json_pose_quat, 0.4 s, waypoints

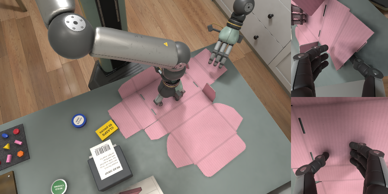R 521 -69 21, 0 1 -100, 0 100 1, 52, tips 0 -35 145, 23 32 147, 0 34 147, -23 33 147. L 508 214 38, 28 -56 -78, -35 70 -62, 52, tips 0 34 145, 23 -35 147, 0 -35 147, -23 -35 147. Base. Camera 769 -356 835, -34 24 -91, 58 81 0
{"right": {"position": [0.521, -0.069, 0.021], "rotation": [0.002, 0.002, 1.000, 0.003], "gripper": 0.052, "thumb": [0.000, -0.035, 0.145], "index": [0.023, 0.032, 0.147], "middle": [0.000, 0.034, 0.147], "ring": [-0.023, 0.033, 0.147]}, "left": {"position": [0.508, 0.214, 0.038], "rotation": [0.077, -0.217, 0.919, -0.321], "gripper": 0.052, "thumb": [0.000, 0.034, 0.145], "index": [0.023, -0.035, 0.147], "middle": [0.000, -0.035, 0.147], "ring": [-0.023, -0.035, 0.147]}, "base": [0.000, 0.000, 0.000]}

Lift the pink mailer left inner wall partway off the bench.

{"right": {"position": [0.518, -0.069, 0.008], "rotation": [0.001, 0.003, 1.000, 0.001], "gripper": 0.048, "thumb": [0.000, -0.032, 0.145], "index": [0.023, 0.042, 0.148], "middle": [0.000, 0.034, 0.148], "ring": [-0.023, 0.034, 0.147]}, "left": {"position": [0.505, 0.191, 0.076], "rotation": [0.065, -0.168, 0.916, -0.360], "gripper": 0.055, "thumb": [0.000, 0.037, 0.145]}}
